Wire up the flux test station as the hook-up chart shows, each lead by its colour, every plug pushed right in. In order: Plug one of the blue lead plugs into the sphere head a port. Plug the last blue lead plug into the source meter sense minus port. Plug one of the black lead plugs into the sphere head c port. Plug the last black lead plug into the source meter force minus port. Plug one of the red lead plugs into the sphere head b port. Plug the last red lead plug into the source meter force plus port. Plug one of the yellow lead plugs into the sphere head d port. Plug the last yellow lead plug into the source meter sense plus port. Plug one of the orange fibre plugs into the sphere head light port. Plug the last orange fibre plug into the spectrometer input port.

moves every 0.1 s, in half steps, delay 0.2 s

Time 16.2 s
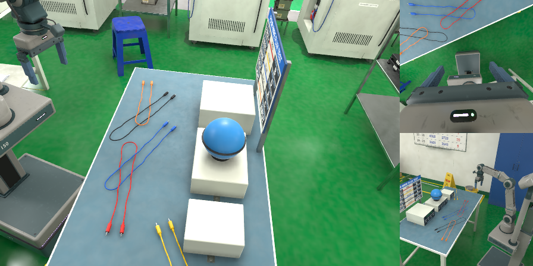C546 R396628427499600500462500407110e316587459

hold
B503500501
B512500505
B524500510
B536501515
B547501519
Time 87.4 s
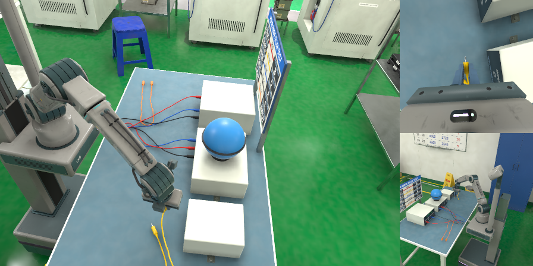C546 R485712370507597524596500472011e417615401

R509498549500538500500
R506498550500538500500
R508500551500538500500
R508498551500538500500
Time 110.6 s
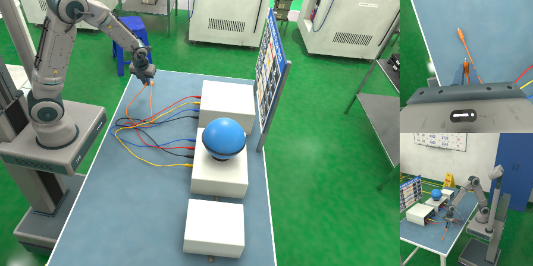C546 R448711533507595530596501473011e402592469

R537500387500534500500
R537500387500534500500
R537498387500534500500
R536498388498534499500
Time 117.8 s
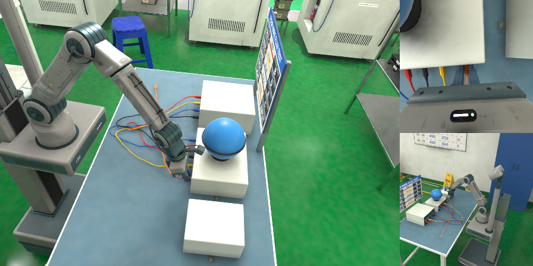C546 R503718402529596499492501400011e425605434

R526500497
R514500498
R503500499e493494505
R500500500498500495500e495494506
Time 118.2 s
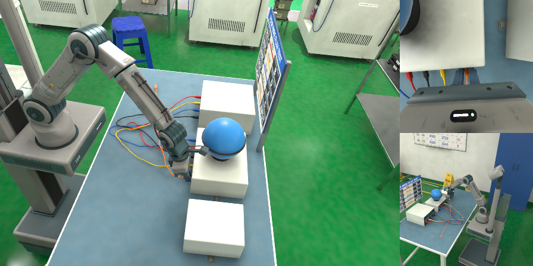C546 R503718402525597499492501400011e427607435

R498500499
hold
hold
hold
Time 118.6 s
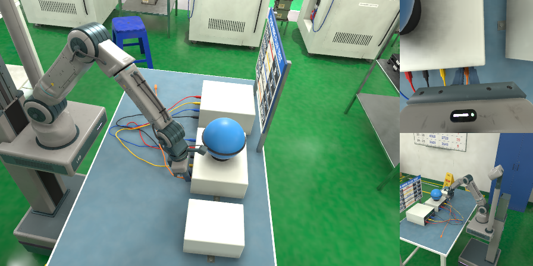C546 R503718402528596498492500400011e426605436

hold
R497500501
hold
hold
R497500501500500500521
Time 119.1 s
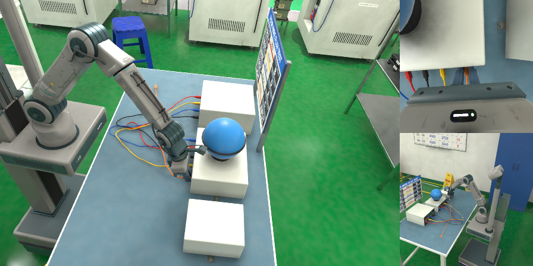C546 R503718402528596498492500400011e426605436

hold
R497500501
hold
hold
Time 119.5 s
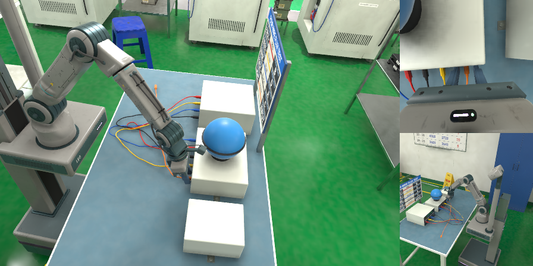C546 R503718402529596498492500400032e426605436

R499500502
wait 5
R501500498
hold
hold
hold
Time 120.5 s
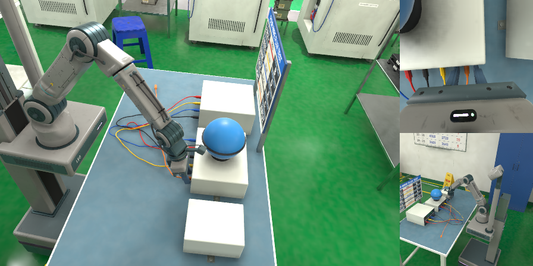C546 R502718402528596498492500400032e426605436

R495480502
R488460510500498500500
R477448537500488500500
R467452569500476500500
R467470596500468500500
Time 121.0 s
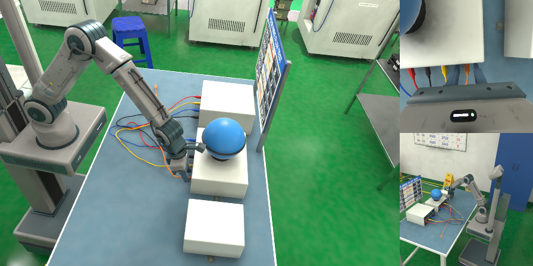C546 R502714403528596498492500400032e423603437

R467488609500464500500
R469502614500462500500
R471502615500462500500
R470502613500462500500
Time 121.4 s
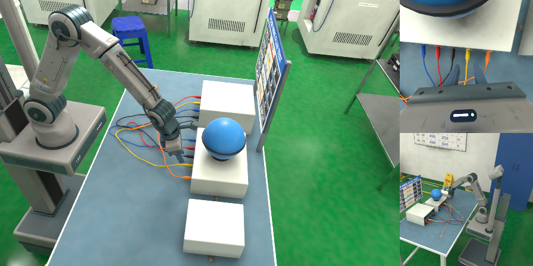C546 R496707418529596503510500400032e413596442

R469502614502462501500
R470504613502462501500
R469504614500462500500
R470502613500462500500
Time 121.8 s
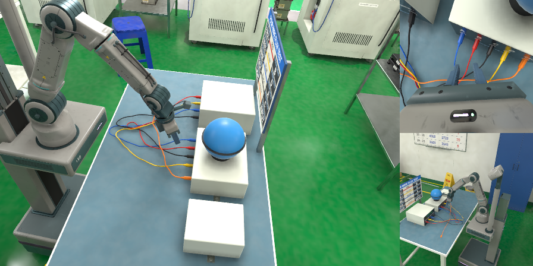C546 R488708444526596512540500408032e407592447

R467502613500462500500
R470502613502462501500
R469504614502462501500
R468502612502462501500
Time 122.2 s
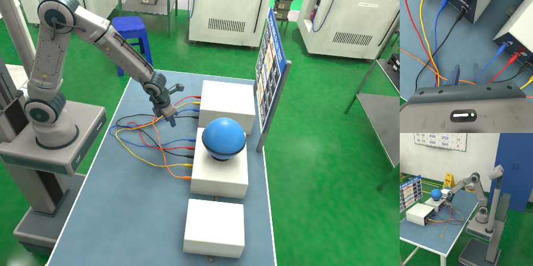C546 R481708468522596518564500423032e404591452

R467502613501462498500
R467502613501462498500
R467502613502462501500e511508535
R468502612502462501500
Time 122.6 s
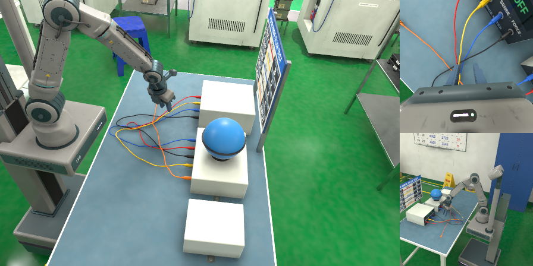C546 R475709489517596524580501440032e404591457

R470502613502462501500
R468502612502462501500
R468502612503462499500
R466502611501462498500
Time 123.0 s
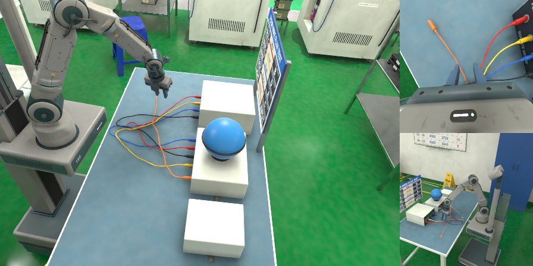C546 R467710515509595528595501468032e407593464

R468504612500462500500
R471516606502464501500
R473530594502466501500
R481540560500478500500
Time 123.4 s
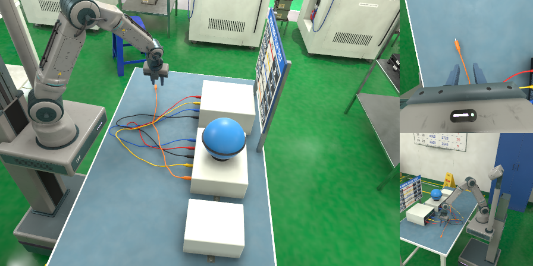C546 R461710536502595530600501492032e412598473

R491542527500490500500
R500528504
hold
R500500500
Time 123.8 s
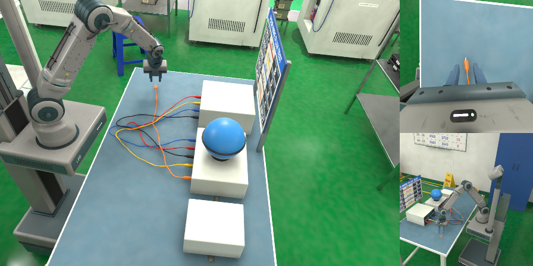C546 R456718552495595530599502512032e419604481

hold
R498502499
R498518499501500498500
R496536498
R498542499
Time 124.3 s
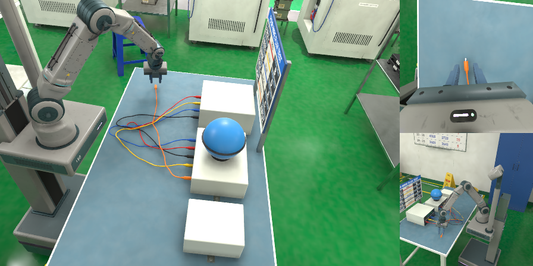C546 R456719552495595530599501512032e419605481

R500536500
R500520500
hold
hold
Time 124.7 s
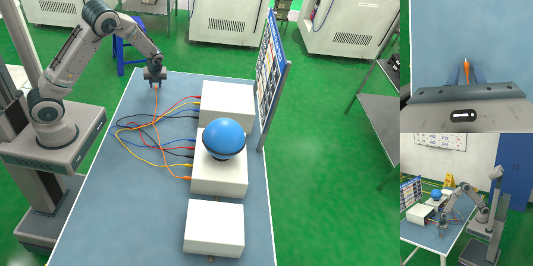C546 R456727552495595530599501512032e423608483

R500500500500500500468
hold
hold
hold
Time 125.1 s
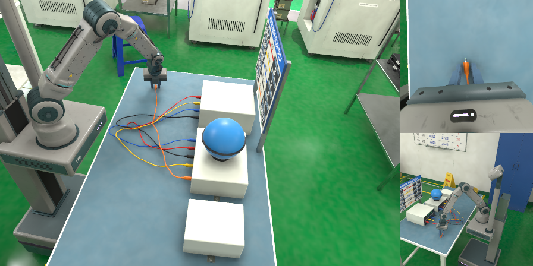C546 R456728552495595530599501512012e423609483

R498496499
R498480499500502500500
R500458496500504500500
R505432478502512501500
R507422454502520501500
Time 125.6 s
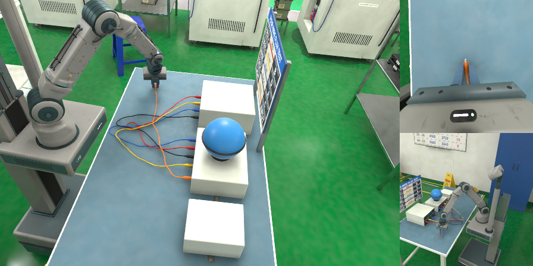C546 R456725552496595530599501512011e422608483

R512440423500526500500e448452453
R514470402500528500500e455462452
R518492390500530500500
R519498384500528500500
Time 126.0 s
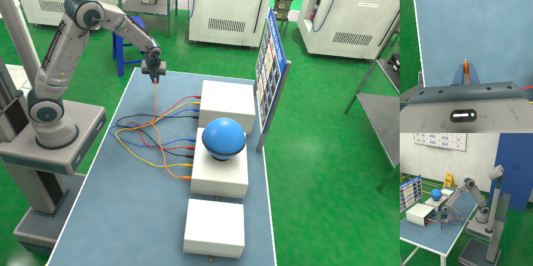C546 R458712541501595531600501496011e413599475

R519500384500528500500
R518500386499528502500
R518500386499528502500
R518500386498528499500
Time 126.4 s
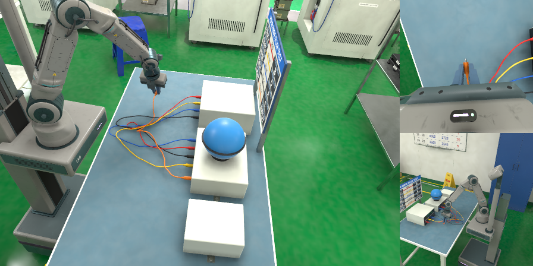C546 R461711520506595532598501478011e407593464

R518500386498530499500
R518500386500530500500
R519500384500528500500
R519500384500528500500
